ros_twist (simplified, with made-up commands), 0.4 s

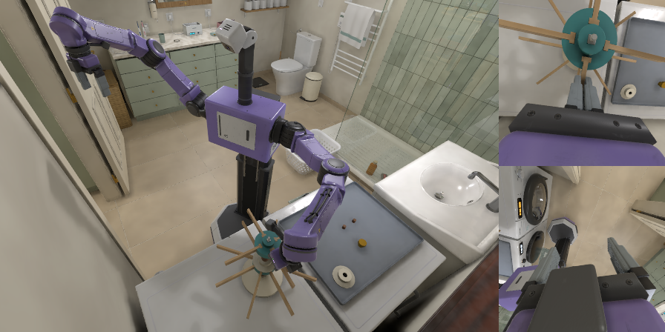R 431 -413 580, 0 0 -100, 0 -100 0, 94. L 561 405 287, -17 -19 -97, -81 58 3, 7. Base. Camera 910 449 1022, -64 -31 -70, -46 89 4

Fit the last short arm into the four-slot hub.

right_twist: {linear: {x: 0.000, y: 0.000, z: 0.000}, angular: {x: 0.00, y: 0.00, z: 0.00}}
right_gripper: {position: 0.094}
left_twist: {linear: {x: 0.000, y: 0.001, z: -0.004}, angular: {x: 0.00, y: 0.00, z: 0.00}}
left_gripper: {position: 0.000}
cmd_vel: {linear: {x: 0.000, y: 0.000}, angular: {z: 0.000}}
